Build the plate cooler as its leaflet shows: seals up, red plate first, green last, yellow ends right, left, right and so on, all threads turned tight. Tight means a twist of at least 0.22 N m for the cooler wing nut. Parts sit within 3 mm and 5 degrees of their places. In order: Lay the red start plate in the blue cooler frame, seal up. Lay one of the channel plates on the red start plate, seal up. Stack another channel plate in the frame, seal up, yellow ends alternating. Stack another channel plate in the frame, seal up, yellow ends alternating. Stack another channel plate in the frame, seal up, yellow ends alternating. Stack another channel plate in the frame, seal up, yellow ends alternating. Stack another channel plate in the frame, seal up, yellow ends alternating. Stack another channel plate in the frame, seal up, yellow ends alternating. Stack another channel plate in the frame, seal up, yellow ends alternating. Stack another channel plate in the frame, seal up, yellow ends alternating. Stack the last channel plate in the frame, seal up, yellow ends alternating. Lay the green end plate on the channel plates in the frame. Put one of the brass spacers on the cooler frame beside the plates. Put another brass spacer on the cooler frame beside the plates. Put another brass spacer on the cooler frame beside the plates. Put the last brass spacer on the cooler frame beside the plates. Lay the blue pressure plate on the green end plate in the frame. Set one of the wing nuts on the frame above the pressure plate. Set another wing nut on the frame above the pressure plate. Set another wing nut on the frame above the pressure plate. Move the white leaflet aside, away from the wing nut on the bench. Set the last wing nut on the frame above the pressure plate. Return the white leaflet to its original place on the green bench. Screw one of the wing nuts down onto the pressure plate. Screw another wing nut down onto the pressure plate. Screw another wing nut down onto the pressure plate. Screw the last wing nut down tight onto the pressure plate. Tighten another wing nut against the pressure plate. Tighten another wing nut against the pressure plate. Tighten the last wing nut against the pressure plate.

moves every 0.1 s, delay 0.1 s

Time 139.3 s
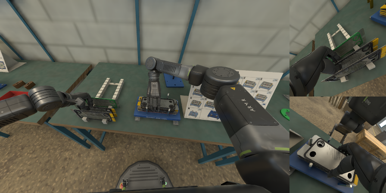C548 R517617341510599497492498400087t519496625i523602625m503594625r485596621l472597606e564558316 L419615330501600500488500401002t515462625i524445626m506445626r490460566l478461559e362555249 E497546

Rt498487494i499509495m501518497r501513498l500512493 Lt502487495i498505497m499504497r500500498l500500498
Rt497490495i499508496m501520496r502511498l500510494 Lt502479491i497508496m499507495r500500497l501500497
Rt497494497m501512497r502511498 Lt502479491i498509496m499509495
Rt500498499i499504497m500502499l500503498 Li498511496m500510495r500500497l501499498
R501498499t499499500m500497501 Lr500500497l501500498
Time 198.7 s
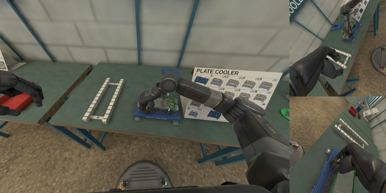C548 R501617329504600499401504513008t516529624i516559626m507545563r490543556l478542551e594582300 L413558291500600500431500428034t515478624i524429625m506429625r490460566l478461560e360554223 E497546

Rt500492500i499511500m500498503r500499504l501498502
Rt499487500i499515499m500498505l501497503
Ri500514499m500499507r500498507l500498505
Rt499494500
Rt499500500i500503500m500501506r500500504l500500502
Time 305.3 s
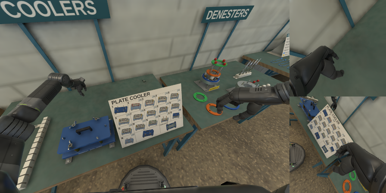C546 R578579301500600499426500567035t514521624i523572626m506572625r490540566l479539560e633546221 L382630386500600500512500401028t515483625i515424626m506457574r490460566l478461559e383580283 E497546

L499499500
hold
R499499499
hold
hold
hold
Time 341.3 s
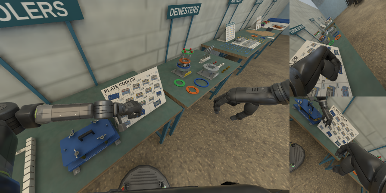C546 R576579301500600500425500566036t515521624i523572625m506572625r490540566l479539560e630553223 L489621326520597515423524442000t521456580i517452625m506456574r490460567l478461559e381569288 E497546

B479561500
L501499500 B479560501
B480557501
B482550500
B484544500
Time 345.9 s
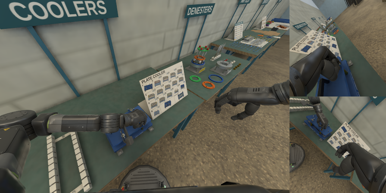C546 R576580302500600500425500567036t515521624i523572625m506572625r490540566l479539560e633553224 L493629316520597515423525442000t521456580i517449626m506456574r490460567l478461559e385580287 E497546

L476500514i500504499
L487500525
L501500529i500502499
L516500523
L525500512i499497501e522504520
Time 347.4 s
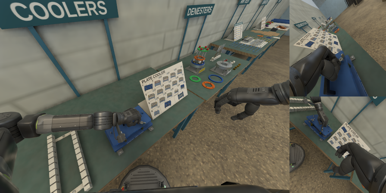C546 R577580302500600500425500566036t515521624i523572625m506572625r490540566l479539560e634553224 L488629323520597515423525442000t521456580i518455623m506456574r490460567l478461559e383575287 E497546

L521500516i499498501
L526500502i499497501
L522499486
L512499476501500500500
L497499472
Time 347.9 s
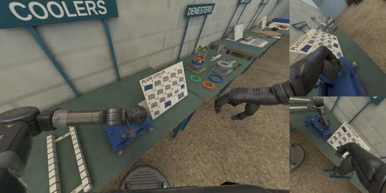C546 R577580301500600500425500567036t515521624i523572625m506572625r490540566l479539560e633553223 L498630323520597515423525442000t521456580i518454624m506456574r490460567l478461559e391578292 E497546

L483500476i499498500
L474500489i499498500
L472500504i499497501e479485485
L479500518e488482495
L490500527
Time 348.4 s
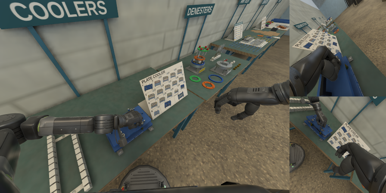C546 R576580302500600500425500566036t515521624i523572625m506572625r490540566l479539560e634553224 L489630318520597515423525442000t521456580i517453624m506456574r490460567l478461559e383579285 E497546

L505500528i499498500
L518500521
L523499506i499497501
L521499492i499496501
L513499490
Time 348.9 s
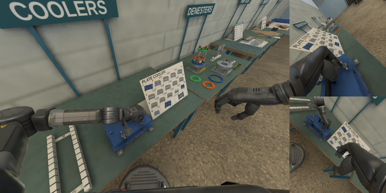C546 R577580301500600500425500567036t515521624i523572625m506572625r490540566l479539560e634553223 L495630326520597515423525442000t521456580i517454624m506456574r490460567l478461559e388576291 E497546

L504499494i499496501
Li499498501
hold
L499499500i500502499
L499494500i500500499
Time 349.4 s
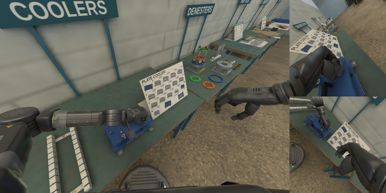C546 R577580301500600500425500567036t515521624i523572625m506572625r490540566l479539560e634553224 L497630324520597515423525442000t521456580i517449625m506456574r490460567l478461559e390579292 E497546

L498488501
L492482508i500501500
L484480518
L473485531
L465491541499500500500i500502499e486467495
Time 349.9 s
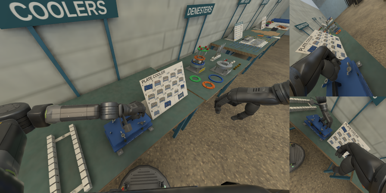C546 R577580302500600500425500567036t515521624i523572625m506572625r490540566l479539560e633553224 L491622331520597515423525442000t521456580i517451625m506456574r490460567l478461559e386570291 E497546

L462496545i500501500
L466500541
L476509529
L485516517i500501500
L493517507
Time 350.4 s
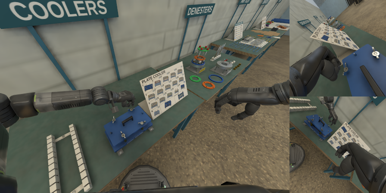C546 R577580301500600500425500566036t515521624i523572625m506572625r490540566l479539560e634553224 L477624348520597514423525442000t521456580i517451625m506456574r490460567l478461559e384560290 E497546

L497514501
L499507499
hold
hold
hold
L510500494
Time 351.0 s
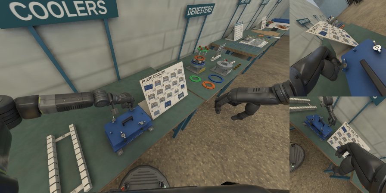C546 R577580301500600500425500567036t515521624i523572625m506572625r490540566l479539560e634553224 L476628349520597514423525442000t521456580i517453624m506456574r490460567l478461559e384562291 E497546

L518500487
L512499479
L498499475
L484500479
L475500488
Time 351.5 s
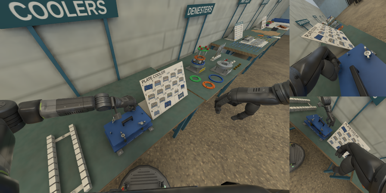C546 R577580301500600500425500567036t515521624i523572625m506572625r490540566l479539560e633553223 L479629340520597515423525442000t521456580i517451625m506456574r490460567l478461559e381567286 E497546

L473500503
L477500516e497480500
L489500526i500502499
L503499530
L518499521i500499500
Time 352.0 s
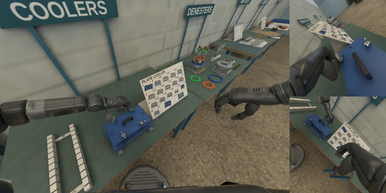C546 R577580302500600500425500566036t515521624i523572625m506572625r490540566l479539560e634553224 L470629345520597514423525442000t521456580i518455624m506456574r490460567l478461559e379561286 E497546

L526499508i499495502
L525499492i499494502
L518499480501500500500
L503499474
L489500474i500497501
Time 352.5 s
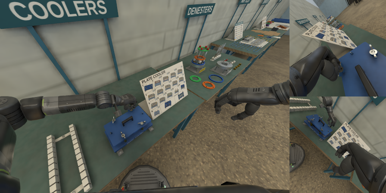C546 R577580301500600500425500567036t515521624i523572625m506572625r490540566l479539560e633553223 L481629344520597515422525442000t521456580i517452624m506456574r490460567l478461559e384567289 E497546

L478500483i500498501
L472500496i500499500
L475500512i500502499
L484500524i500504499
L498500529i500506498e513486517
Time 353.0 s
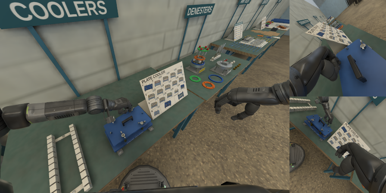C546 R577580302500600500425500566036t515521624i523572625m506572625r490540566l479539560e634553224 L471629342520597515422525442000t521456580i517451625m506456574r490460567l478461559e379563285 E497546

L512500526i500501500
L522500514
L526500499i499497501
L521499484i499495502
L511499474i499495502
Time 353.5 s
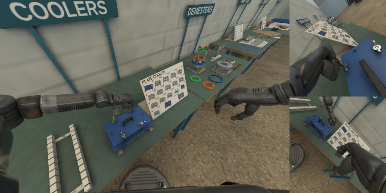C546 R577580301500600500425500567036t515521624i523572625m506572625r490540566l479539560e634553223 L478630349520597515422525442000t521456580i518455623m506456574r490460567l478461559e385564291 E497546

L495499473i499497501
L481500478i500499500
L473500492i500501500
L472500506i500502499
L481500520
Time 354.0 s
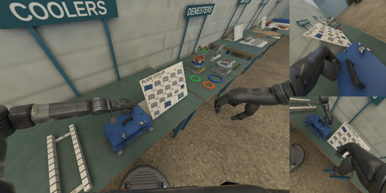C546 R577580302500600500425500567036t515521624i523572625m506572625r490540566l479539560e633553224 L475630339520597515422525442000t521456580i517449626m506456574r490460567l478461559e379567284 E497546

L492500528e511484515
L508500527i499497501e517489521
L520499520e520500521
L526500504
L524499489
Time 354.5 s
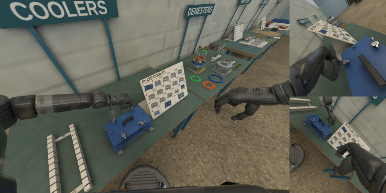C546 R577580301500600500425500567036t515521624i523572625m506572625r490540566l479539560e634553224 L475630350520597515422525442000t521456580i517452624m506456574r490460567l478461559e384561291 E497546

L514499477
L501499472
L485500477
L475500486
L472500501i500504499
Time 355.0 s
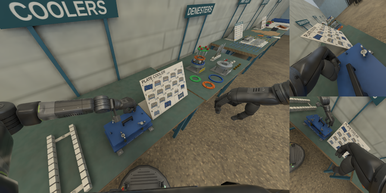C546 R577580301500600500425500567036t515521624i523572625m506572625r490540566l479539560e633553224 L479630340520597515423525442000t521456580i516447626m506456574r490460567l478461559e382567287 E497546

L476500515i501505499
L487500526
L500500531i501506498
L516500524e520496522
L525499511
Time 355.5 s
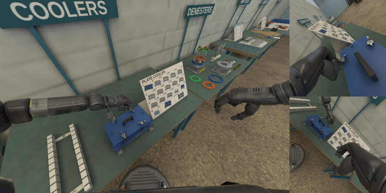C546 R577580302500600500425500566036t515521624i523572625m506572625r490540566l479539560e634553224 L471630347520597515422525442000t521456580i518455624m506456574r490460567l478461559e381561288 E497546

L523500494
L515500482
L507499484i499498501
Li499497501
hold
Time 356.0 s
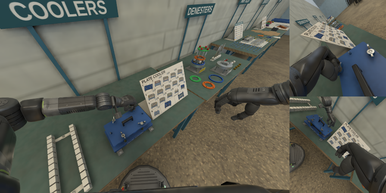C546 R577580301500600500425500566036t515521624i523572625m506572625r490540566l479539560e634553224 L480630345520597515422525442000t521456580i518454624m506456574r490460567l478461559e385566291 E497546

Li499498500
hold
hold
L499494499i499497500
L497487498
L490481492i499498500
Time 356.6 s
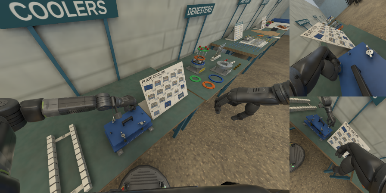C546 R577580301500600500425500567036t515521624i523572625m506572625r490540566l479539560e634553224 L481629345520597515422525442000t521456580i517453624m506456574r490460567l478461559e385566290 E497546

L481480485
L470485476i500499500
L461491469i500499500
L458496466i500499500
L461500468i500499500
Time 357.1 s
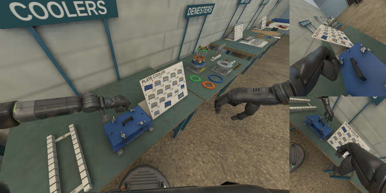C546 R577580301500600500425500567036t515521624i523572625m506572625r490540566l479539560e633553224 L469621335520597515423525442000t521456580i518455624m506456574r490460567l478461559e374560279 E497546

L472509478i500499500e485496470
L484517487e493499485
L494519495i500499500e499504497
L498515500e501506501
L499508501
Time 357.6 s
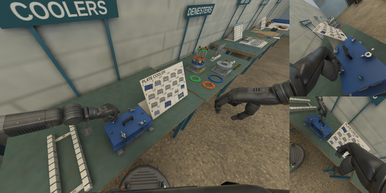C546 R577579302500600500425500567036t515521624i523572625m506572625r490540566l479539560e634553224 L456626325520597515423525442000t521457580i518455623m506456574r490460567l478461559e366559265 E497546

hold
Li500499500
hold
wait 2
L500500501
L501500502
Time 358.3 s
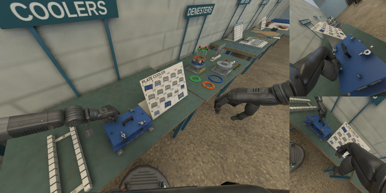C546 R577580302500600500425500566036t515521624i523572625m506572625r490540566l479539560e634553224 L456629325520597515422525442000t521457581i518456623m506456574r490460567l478461559e366560265 E497546

hold
hold
hold
L494499490
L487499482
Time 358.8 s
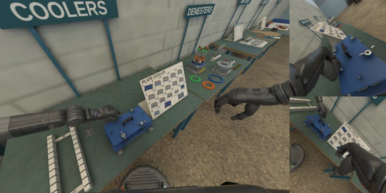C546 R577580302500600500425500567036t515521624i523572625m506572625r490540566l479539560e634553224 L456629325520597515422525442000t521457581i518456623m506456574r490460567l478461559e367560266 E497546

L478500487
L474500500
L478500515i499499500
L486500525
L502500528
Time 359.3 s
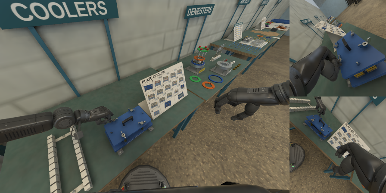C546 R577580302500600500425500567036t515521624i523572625m506572625r490540566l479539560e634553224 L446629325520597515423525442000t521457581i518456623m506456574r490460567l478461559e363556258 E497546

L515500523i499496501
L524500511
L527500497i499495502
L520499482i499494502
L508499474i499494502
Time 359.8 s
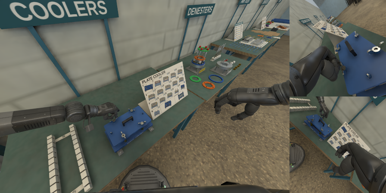C546 R577580301500600500425500567036t515521624i523572625m506572625r490540566l479539560e634553223 L455629329520597515422525442000t521457581i518454624m506456574r490460567l478461559e368558268 E497546

L492499474i499494502
L480500480
L474501494
L474500509i499500500
L482500524i499501499
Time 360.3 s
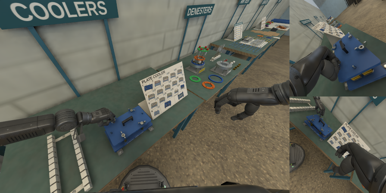C546 R577580302500600500425500566036t515521624i523572625m506572625r490540566l479539560e633553224 L449629321521597515422525442000t521456580i517445627m506456574r490460567l478461559e363558258 E497546

L491501533i499502499
L508501529i500501500
L521500519i500501500
L527499502i499497501
L524499486i499500500
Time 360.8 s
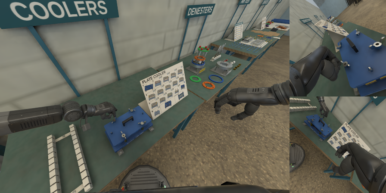C546 R577580301500600500425500567036t515521624i523572625m506572625r490540566l479539560e634553224 L452630331520597515422525442000t521456580i517453624m506456574r490460567l478461559e367556266 E497546

L512499476i500499500
L498499473i499500500
L484500478i500502499
L475500488i500501500
L474500504
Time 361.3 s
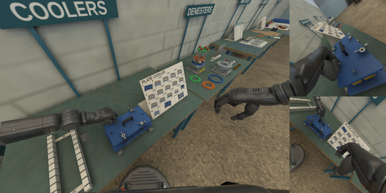C546 R577580302500600500425500566036t515521624i523572625m506572625r490540566l479539560e634553224 L451629320520597515422525442000t521456580i516447626m506456574r490460567l478461559e363559258 E497546

L478500518i500504499
L489500528i501505498
L503500531i501505498
L517500522i500502499
L525500509i499498501
